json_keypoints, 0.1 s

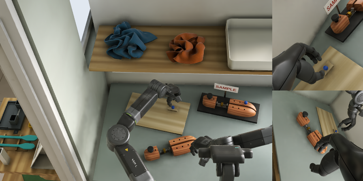R 356 74 125, 0 0 -100, 70 72 0, 40, tips 15 19 124, 24 74 125, 6 74 125, -10 40 66, -21 39 60. L 685 207 79, -1 0 -100, -86 51 1, 28, tips 15 -25 124, 24 -68 125, 6 -68 125, -10 -40 66, -22 -39 59. Base. Camera -465 142 1580, 62 13 -77, 11 -99 -8
{"right": {"points": [356.0, 74.0, 245.3, 334.5, 52.6, 125.3, 376.7, 95.9, 125.2], "thumb": [14.9, 18.8, 124.2], "index": [23.9, 74.3, 125.3], "middle": [6.2, 74.2, 125.4], "ring": [-9.6, 40.3, 65.6], "little": [-21.3, 39.1, 59.5]}, "left": {"points": [686.6, 206.8, 199.5, 664.7, 219.1, 79.7, 705.8, 195.0, 79.2], "thumb": [15.1, -25.3, 124.2], "index": [23.8, -68.1, 125.1], "middle": [5.9, -67.8, 125.1], "ring": [-9.7, -40.3, 66.2], "little": [-21.6, -39.1, 59.2]}, "base": [0.0, 0.0, 0.000]}

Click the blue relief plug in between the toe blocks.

{"right": {"points": [355.6, 74.6, 245.1, 334.0, 53.2, 125.2, 376.1, 96.4, 125.1], "thumb": [14.8, 18.5, 124.5], "index": [23.9, 73.5, 125.1], "middle": [6.1, 73.9, 125.4], "ring": [-9.6, 40.3, 65.7], "little": [-21.1, 39.1, 59.6]}, "left": {"points": [689.5, 206.0, 199.4, 668.9, 218.2, 79.4, 710.3, 194.2, 79.4], "thumb": [15.0, -25.4, 124.2], "index": [23.8, -67.6, 125.3], "middle": [5.9, -67.6, 125.2], "ring": [-9.8, -40.3, 65.9], "little": [-21.4, -39.2, 59.2]}, "base": [0.1, 0.0, 0.000]}
